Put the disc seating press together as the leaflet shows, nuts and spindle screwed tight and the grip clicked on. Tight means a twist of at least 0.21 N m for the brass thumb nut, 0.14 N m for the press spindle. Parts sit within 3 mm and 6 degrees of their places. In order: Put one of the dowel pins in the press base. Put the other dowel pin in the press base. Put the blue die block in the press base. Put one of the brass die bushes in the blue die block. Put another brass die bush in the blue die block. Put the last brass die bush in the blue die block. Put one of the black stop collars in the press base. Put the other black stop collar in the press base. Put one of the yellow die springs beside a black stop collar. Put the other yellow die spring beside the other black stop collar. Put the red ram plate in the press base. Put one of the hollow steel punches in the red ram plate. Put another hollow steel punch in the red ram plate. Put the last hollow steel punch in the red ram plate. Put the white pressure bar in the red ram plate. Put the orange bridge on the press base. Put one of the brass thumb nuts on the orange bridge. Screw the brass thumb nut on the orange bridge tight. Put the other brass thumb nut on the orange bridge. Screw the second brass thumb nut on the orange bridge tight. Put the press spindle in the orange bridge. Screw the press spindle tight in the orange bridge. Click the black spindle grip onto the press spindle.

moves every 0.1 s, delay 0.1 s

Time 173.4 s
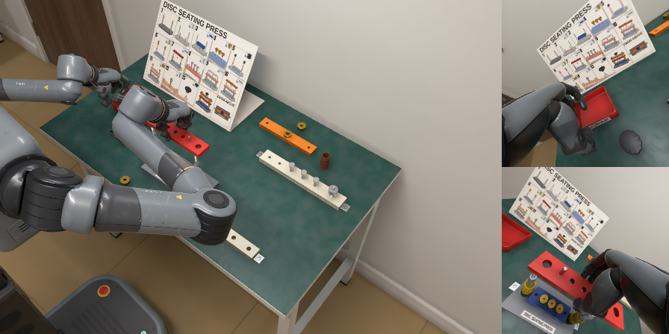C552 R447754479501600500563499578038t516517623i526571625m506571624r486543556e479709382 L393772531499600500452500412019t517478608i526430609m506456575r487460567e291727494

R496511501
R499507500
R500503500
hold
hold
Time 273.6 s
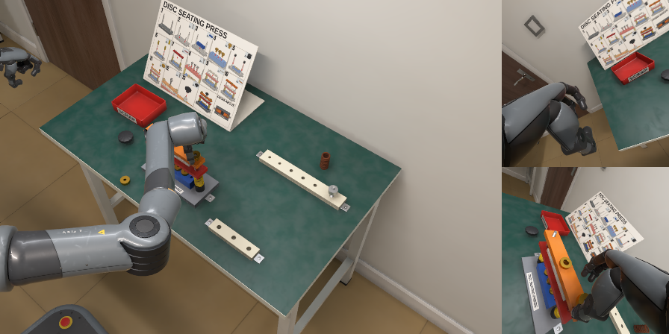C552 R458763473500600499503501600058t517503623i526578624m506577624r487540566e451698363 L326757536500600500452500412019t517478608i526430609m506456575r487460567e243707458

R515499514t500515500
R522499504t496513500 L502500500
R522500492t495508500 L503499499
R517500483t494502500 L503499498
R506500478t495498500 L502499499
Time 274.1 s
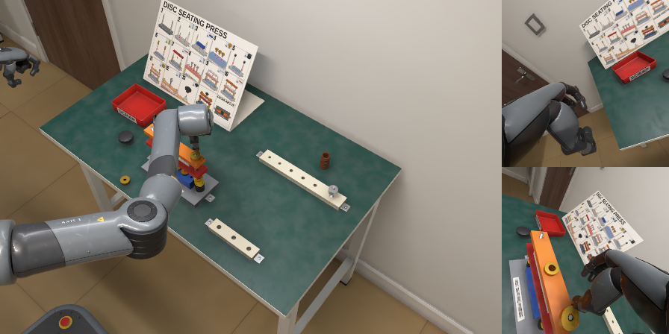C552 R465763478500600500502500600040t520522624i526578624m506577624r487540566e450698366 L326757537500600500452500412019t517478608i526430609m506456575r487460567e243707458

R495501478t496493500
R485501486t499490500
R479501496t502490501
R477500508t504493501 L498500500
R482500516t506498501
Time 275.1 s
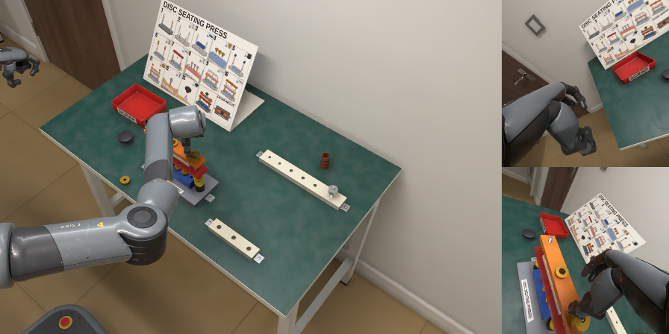C552 R460763478500600500503500600047t523514624i526578624m506577624r487540566e449699367 L325757537500600500452500412019t517478608i526430609m506456575r487460567e243707458

R483500497t496505499
R480498487t497499500 L501499498
R486499480t498496500
R498500477500501500500t499495500 L500500500
R507501478t500497500
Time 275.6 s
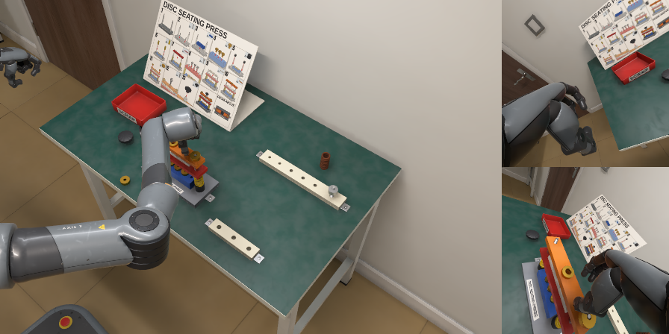C552 R455763472500600500503500600044t517518623i526578624m506577624r487540566e452698358 L326757536500600500452500412019t517478608i526430609m506456575r487460567e243707459

R515500483 L500500500
R517500489
R512500494
R505500497
R502500499
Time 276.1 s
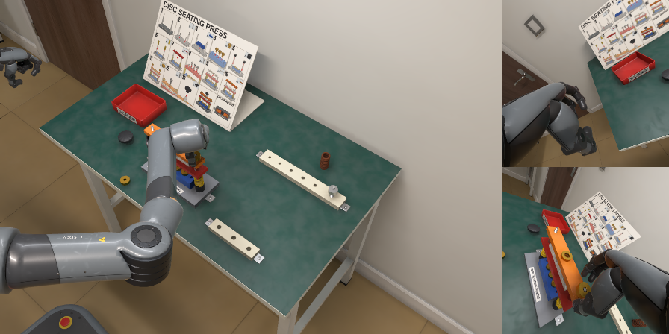C552 R462763465500600500503500600046t517516623i526578624m506577624r487540566e453697354 L326757536500600500452500412019t517478608i526430609m506456575r487460567e243707458

hold
hold
R500500507500499500500
R498499514
R493499515
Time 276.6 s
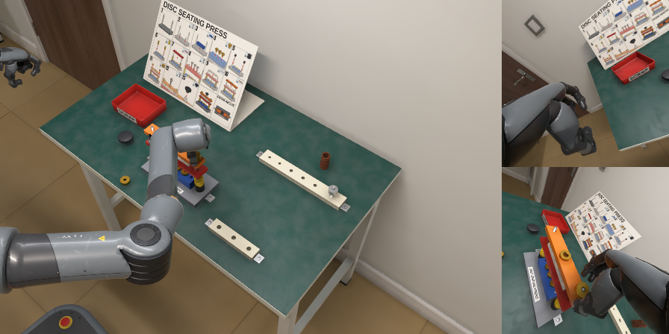C552 R462763468500600500502500600047t517514623i526578624m506577624r487540566e452697357 L326757536500600500452500412019t517478608i526430609m506456575r487460567e243707458

R490500512
R491500513500500500500
R495500516t501509500
R501499517t500511500
R507499516t498514500
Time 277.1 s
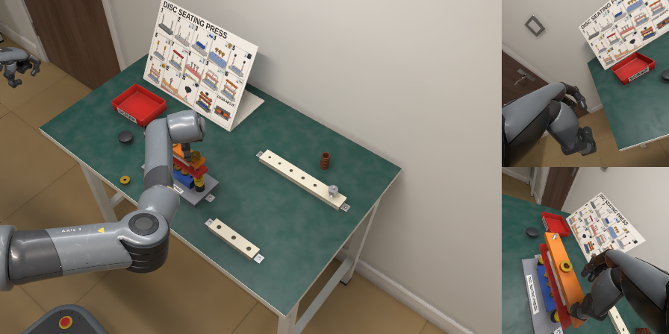C552 R458763474500600499503501600052t520510624i526578624m506577624r487540566e450698363 L326757536500600500452500412019t517478608i526430609m506456575r487460567e243707458

R513500512t496513500e497497512
R514500506t494509500
R497500498t497502500 L501499499
R480499491t500496500 L501499499
R482499480t501494500
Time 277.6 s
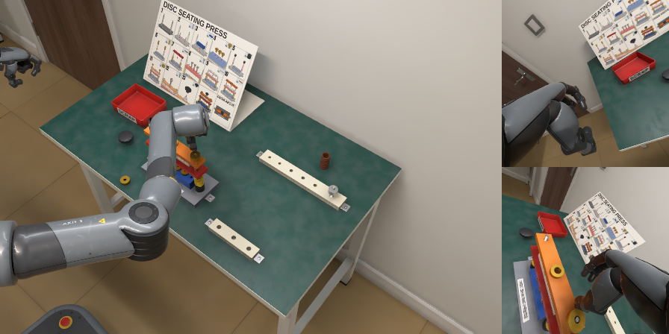C552 R458763476500600500502500600040t516521624i526578624m506577624r487540566e450698364 L327757536500600500452500412019t517478608i526430609m506456575r487460567e243707459

R495500472t501494500
R510501474 L499500499
R520501481 L500499499
R516501489
hold
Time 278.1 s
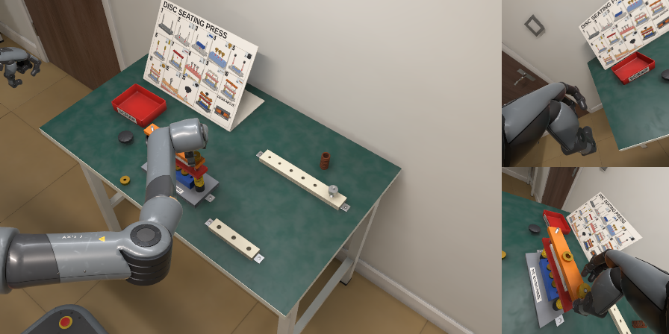C552 R462763465500600500503500600046t517516623i526578624m506577624r487540566e453697354 L327757536500600500452500412019t517478608i526430609m506456575r487460567e243707458

R501500500
hold
L500500500
hold
Rt500503500i500498500m500498500
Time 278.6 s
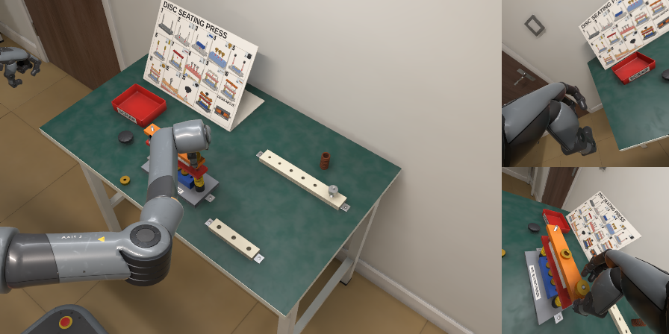C552 R463763465500600500503500600046t517516623i526578624m506577624r487540566e453697354 L326757536500600500452500412019t517478608i526430609m506456575r487460567e243707458

R498499501i500499500m500499500
Rt501509499i500497500m500497500r500500499
Rt500503500i500497500r500500501
Rt500505500i500497500m500497500r500500499
Rt499498500i500499500m500499500r500500501
Rt500498500i500499500
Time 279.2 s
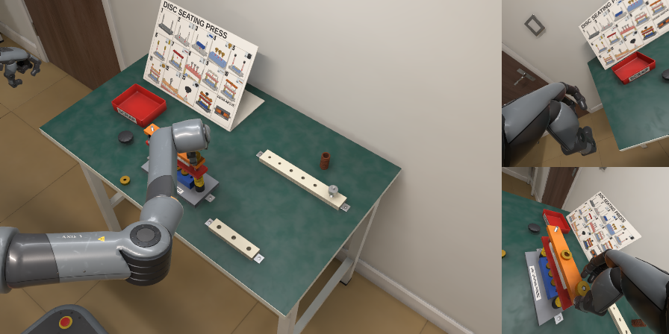C552 R462763465500600500502500600036t517522623i526574624m506574624r487540566e453696354 L326757536500600500452500412019t517478608i526430609m506456575r487460567e243707458

Rt500501500i500498500m500498500
Rt500504500i500496500m500496500
Ri500496500m500496500
Rt500504500i500496500m500496500
Rt500499500i500496500m500496500
Rt500498500i500496500m500496500
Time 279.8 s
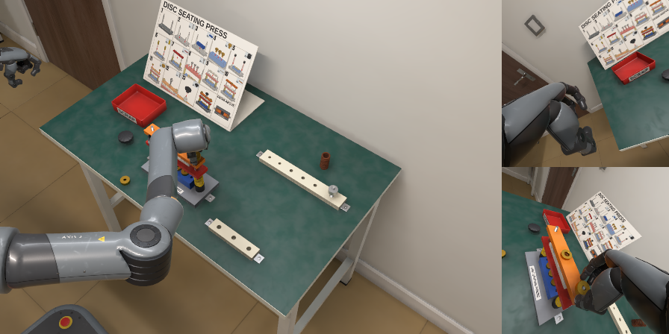C552 R462763465500600500502500600028t517524623i525568624m506568624r487540567e453696354 L326757536500600500452500412019t517478608i526430609m506456575r487460567e243707458

Ri500496500m500496500
Ri500496500m500496500
Ri500501500m500496500
Rt501507499i500498499m500498499r500500499
Rt502520495i499491497m500493496r500500497
Rt502522494i499490497m500491496
Rt502522494i499489497m500490496r500500497
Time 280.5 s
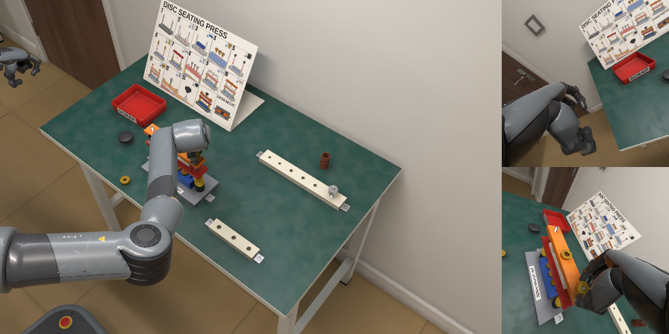C552 R462763465500600500502500600022t517526623i525565624m506563624r487541565e453697354 L326757536500600500452500412019t517478608i526430609m506456575r487460567e243707458

Rt502523493i499488497m500489496r500500497
Rt502524492i499487496m500488495r500500497
Rr500500497
Ri499487496r500500497
R500500500500502499500
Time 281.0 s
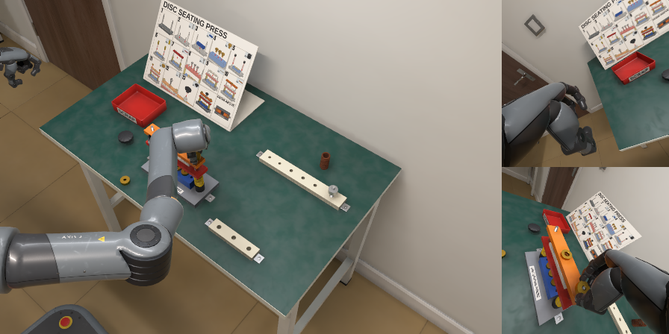C552 R462763465500600500503500600021t517526623i525564624m506563624r487541560e453697354 L326757536500600500452500412019t517478608i526430609m506456575r487460567e243707458

R500500500500508499500r500501498
R500500500499514500500e500500498
R500500500500518500500
R500500500500519500500r500501498
R500500499500519500500
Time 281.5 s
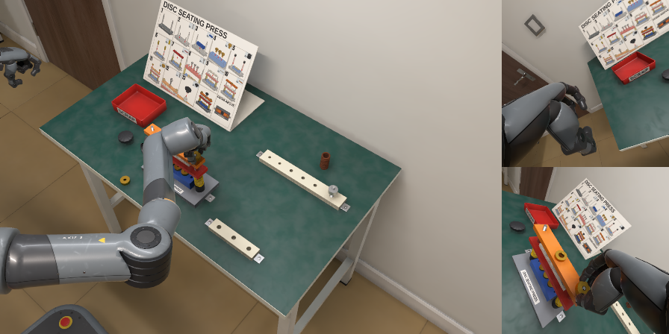C552 R462763465501600499528500596021t516526623i525564624m506563624r487542557e452698353 L326757536500600500452500412019t517478608i526430609m506456575r487460567e243707458

R501500500500518500500
R501500500500518500500
R500500499500519500500
R500500499500519500500
R500500500499518500500
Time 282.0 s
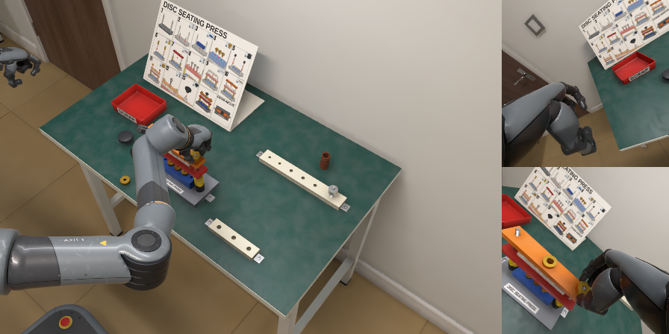C552 R462763465500600500559500581021t515526623i525563624m506563624r486542556e451703355 L326757537500600500452500412019t517478608i526430609m506456575r487460567e243707458

R500499499499518500500t506526492i499487496m500487495r500501500e498502510
R500499499500519500500t507530490i499485495m500485494
R500500499500519500500t507533488i499483494m500483493
R500500499499518500500t508534486i499482493m500482492
R500499499499518500500
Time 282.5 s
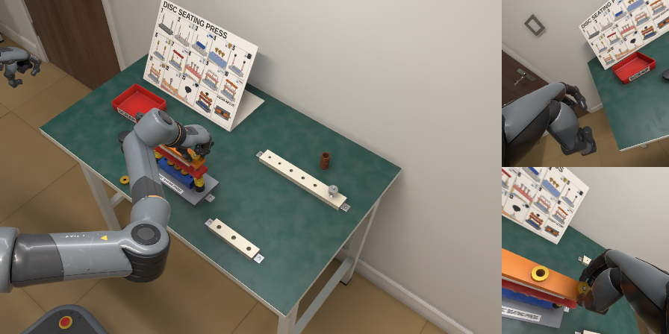C552 R462763465500600500581500559020t514527623i525563624m506564624r486543556e450705359 L326757537500600500452500412019t517478608i526430609m506456575r487460567e243707458

R500499499500518500500
R500499499500513500500
R500499499499507500500
R500499498499503500500
R500500498500502500500t511534486
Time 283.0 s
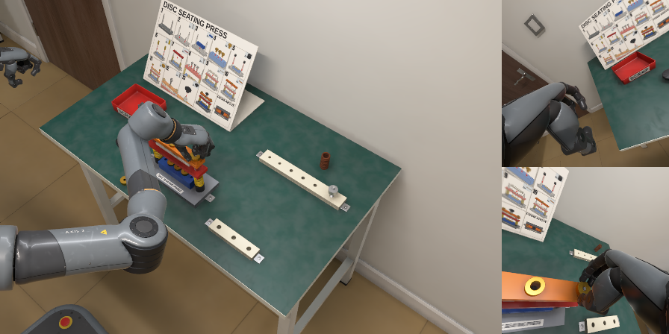C552 R462763466500600499592500539020t513527623i525563624m506564625r486543556e447707365 L326757537500600500452500412019t517478608i526430609m506456575r487460567e243707458

hold
hold
R500500498499505500500t512534486
R500500499499510500500
R500500499500512500500
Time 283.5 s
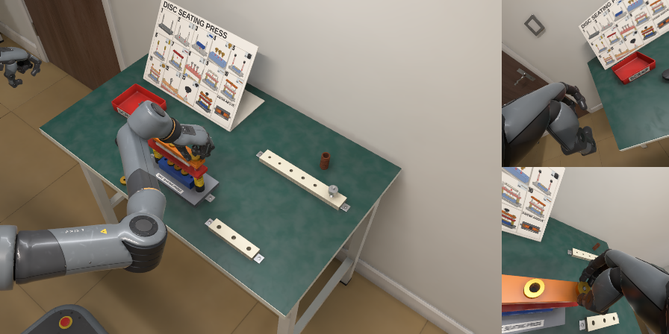C552 R462763466500600499595500532020t513527623i525563624m506564624r486543556e446708366 L326757537500600500452500412019t517478608i526430609m506456575r487460567e243707458

R500500498500512500500e497500509
R500500498500510500500
R500500498500507500500t513535485m500482491
hold
hold
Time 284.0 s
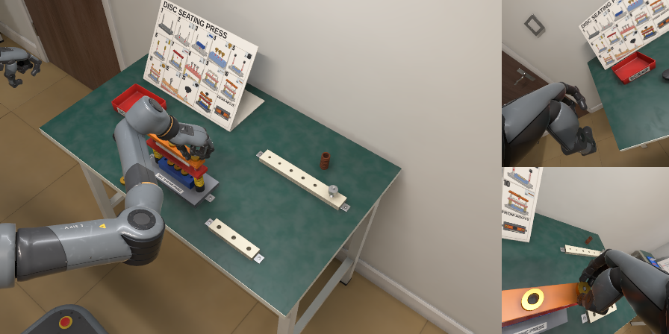C552 R462763466500600500598500519020t514527623i525563624m506564625r486543556e445708369 L326757537500600500452500412019t517478608i526430609m506456575r487460567e243707458

hold
R500500499499502501500t507518495i499491497m500490496
R500499500t499500500i500499500m500499500
Rt500499500i500501500m500501500
Rt500499500i500502500m500501500
